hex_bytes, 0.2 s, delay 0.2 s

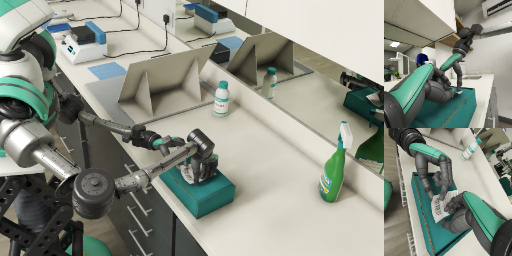R 63 866 947, -2 99 -12, 23 12 96, 22, tips 15 28 125, 21 64 125, 4 65 125, -13 66 122, -27 68 109. L 11 843 982, 51 43 -74, -66 76 -1, 4, tips 15 -33 124, 16 -60 126, 6 -43 75, -10 -40 66, -22 -39 59. Base. Camera 956, 3 58 82, 100 -5 0

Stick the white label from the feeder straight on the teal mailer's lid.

801801815800800800BFC8008008007F880C7FE8008008008008008008008008008027FE804800800800F53800800800800800800800800800800800800800800800800800800
